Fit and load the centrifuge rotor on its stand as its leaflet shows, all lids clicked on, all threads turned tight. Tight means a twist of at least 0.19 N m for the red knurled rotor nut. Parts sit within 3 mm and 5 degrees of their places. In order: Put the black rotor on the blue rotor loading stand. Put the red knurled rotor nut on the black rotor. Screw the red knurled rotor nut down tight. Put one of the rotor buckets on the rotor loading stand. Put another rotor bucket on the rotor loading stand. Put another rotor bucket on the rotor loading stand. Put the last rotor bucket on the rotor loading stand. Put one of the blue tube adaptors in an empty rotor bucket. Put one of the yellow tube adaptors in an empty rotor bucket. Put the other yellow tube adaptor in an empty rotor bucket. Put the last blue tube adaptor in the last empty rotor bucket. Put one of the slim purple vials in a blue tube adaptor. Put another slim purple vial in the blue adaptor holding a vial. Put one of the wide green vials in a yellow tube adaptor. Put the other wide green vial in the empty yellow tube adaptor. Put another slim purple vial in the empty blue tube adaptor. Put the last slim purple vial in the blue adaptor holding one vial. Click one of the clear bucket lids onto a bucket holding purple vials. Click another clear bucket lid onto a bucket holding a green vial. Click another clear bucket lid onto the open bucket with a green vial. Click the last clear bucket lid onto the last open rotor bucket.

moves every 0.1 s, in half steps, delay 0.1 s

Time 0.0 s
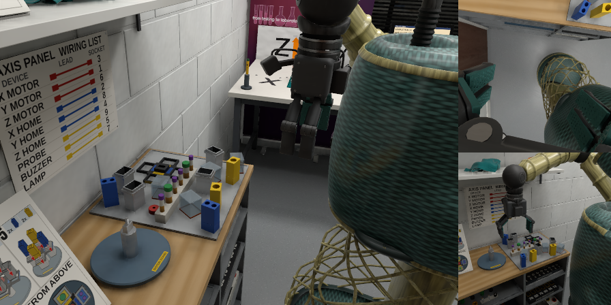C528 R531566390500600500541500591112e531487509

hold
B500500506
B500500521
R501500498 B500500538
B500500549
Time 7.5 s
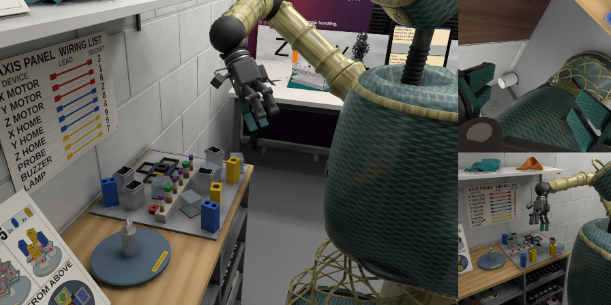C528 R517584449536579451495555583112e532532592

R459546589538516514500e519514530
R460542585535516515500e518512528
R461536584533518514500e516512525
R461532577531518514500e515512523
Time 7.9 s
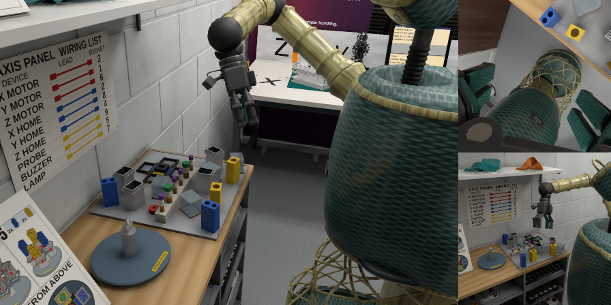C528 R509593466525591466500535594112e535535598

R462528574529518513500e514512520
R466522569526518512500e514510520
R470518564523518513500e515508518
R473514556521516512500e512508515
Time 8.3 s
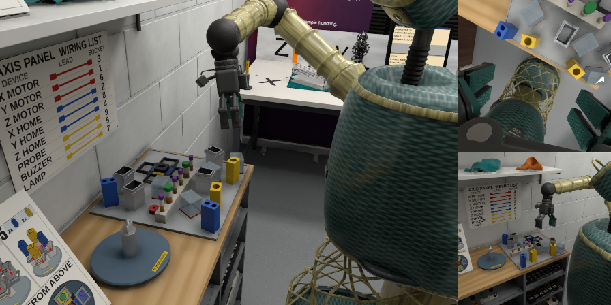C528 R502599482513598482512516598112e539539603

R475510550519514511500e510508512
R478508543516512510500e509506512
R482506536514512509500e505506508
R486504531512510507500e505504508
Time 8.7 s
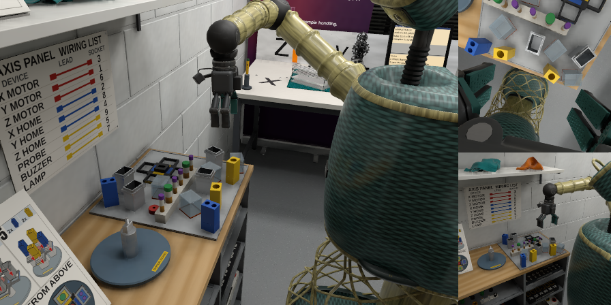C528 R497601493504600494521505598112e541541607

R489504524509508505500e505502504
R492502516507506505500e504502506
R497500509
hold
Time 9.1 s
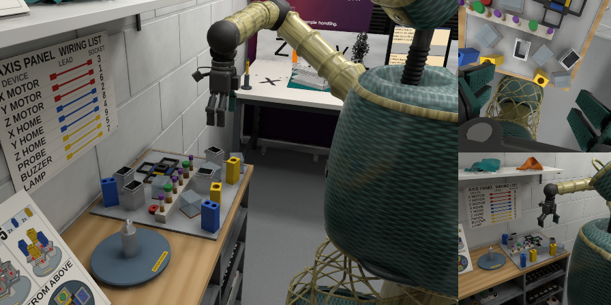C528 R494602498500600500526500596112e542542608

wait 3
R501500498
hold
R499500497
hold
hold
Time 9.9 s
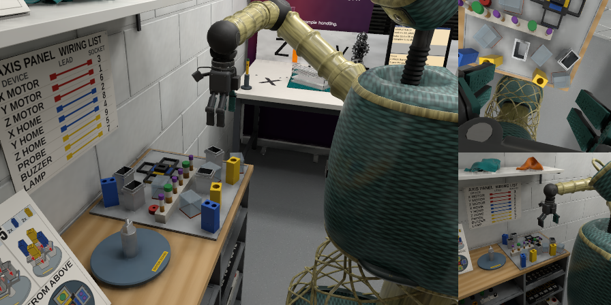C528 R494602498500600500526500596112e542542608

hold
R498482499
R489472502500500500460
R462494511500500500460e494506500
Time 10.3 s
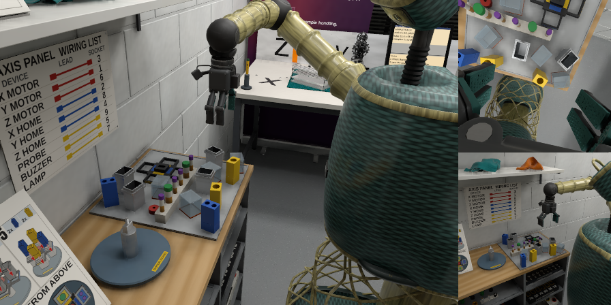C528 R493599498500600500526500596111e543541608

R434526523500500500460e480528501
R417552529500500500460e474538501
R414562530500500500479e471540498
R417566529e471540498
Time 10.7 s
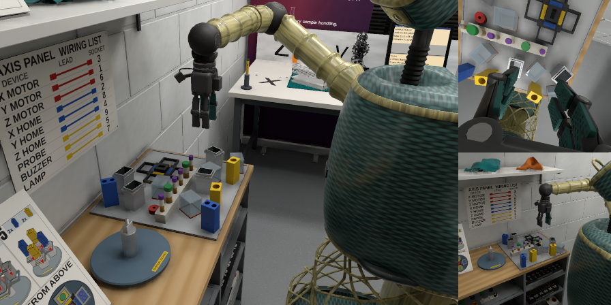C528 R477608503501600499526500597051e537548607

R414566530e472540496
R414568530e469540491
R415566528e469540491
R418564527e468540488
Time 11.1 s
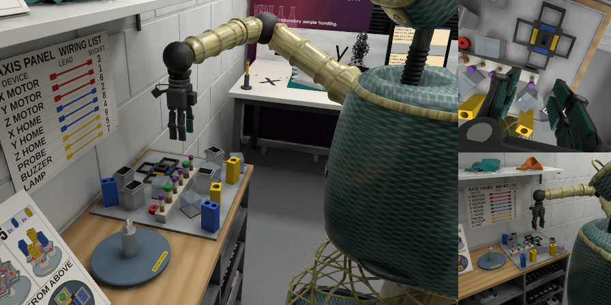C528 R459622510501600499526500597051e531557606

R422560527e471536487
R439548520e478528490
R461530513e486516493
R481514506e494508498
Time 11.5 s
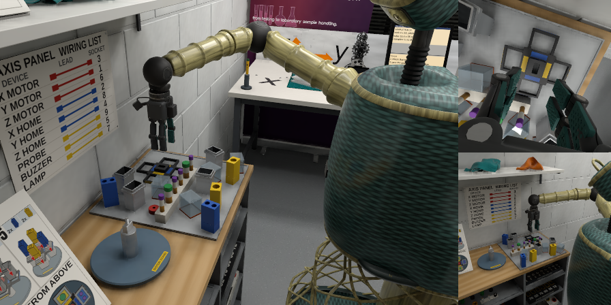C528 R446632514501600499526500596051e526562604

hold
R500500500
hold
R501502498
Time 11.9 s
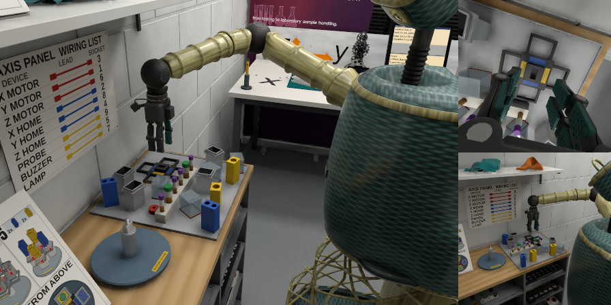C528 R444633515500600500526500596051e525563603

R499512497
R499528497
R501552498e493524502
R500570500e490536503
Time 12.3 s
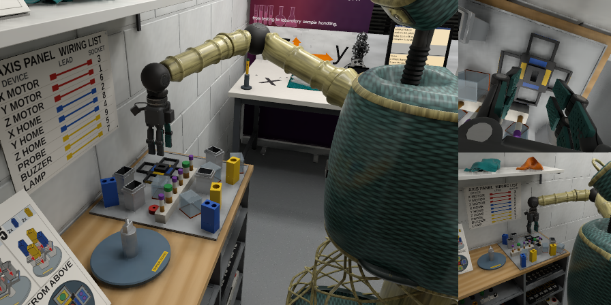C528 R444637514500600500526500596051e525564603

R500568500e492534504
R500556500e492526499
R500540500e492518497
R501526498e497512501
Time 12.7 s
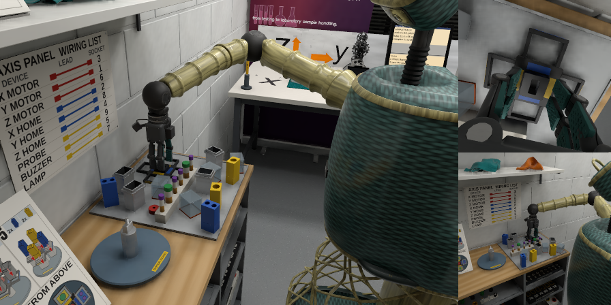C528 R444651515501600500526500596051e523571603

R501512498
hold
hold
R500498500502498501480
hold
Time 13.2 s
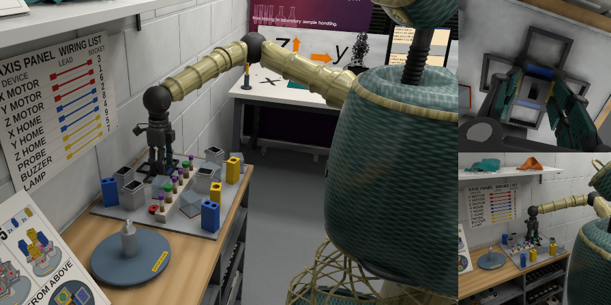C528 R444654514500600500526500596051e522573603

R501500498500500500500
hold
R500500500
hold
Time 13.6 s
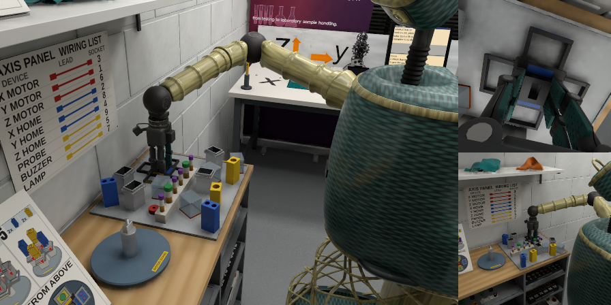C528 R444653515500600500526500597040e522572603

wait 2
R500484500
R501466498
R501446498e506480500
R501432498e508476501
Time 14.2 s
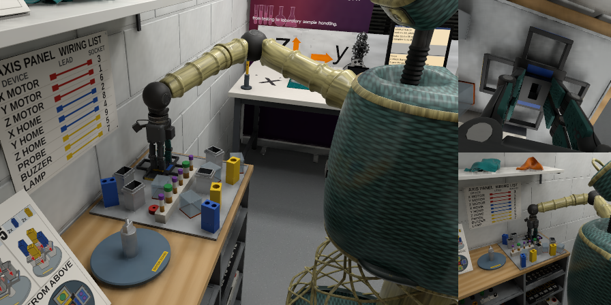C528 R444647514500600500526500597040e523569603

R500428496500498500500e506470496
R500430489500496500500e505468493
R498438470500488500500e492472480
R497448450500478500500e479478469
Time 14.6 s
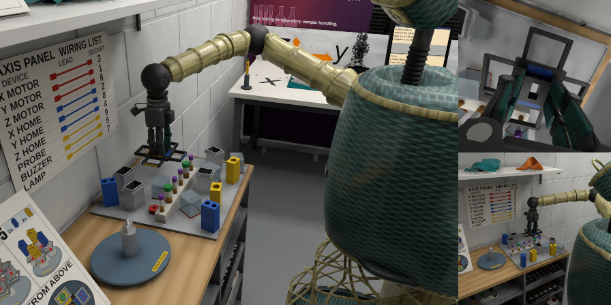C528 R444633512500600500521500598040e524563601

R498466429500470500500e468484459
R499480421500466500500e464488453
R499488416500464500500e460494447
R497488416500464500500e459498444
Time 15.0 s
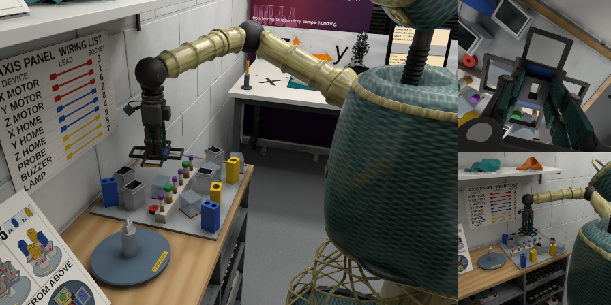C528 R444628495500600500497500600040e516561591

R499488416500462500500e461500445
R499490416500462500500e463498444
R499488416500464500500e464500442
R499488416500464500500e465502440
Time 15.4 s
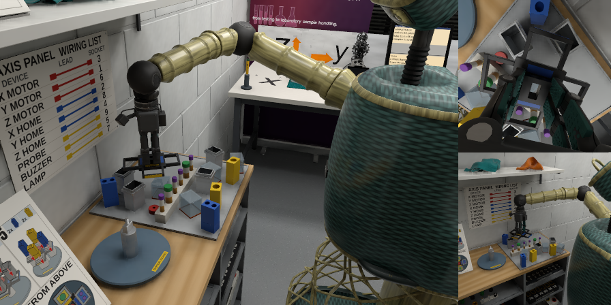C528 R443626480500600500472500596040e509560582

R499490415500464500500e467500439
R499488416499464502500e468498435
R499488416500464500500e471496434
R499488416500464500500e472500432
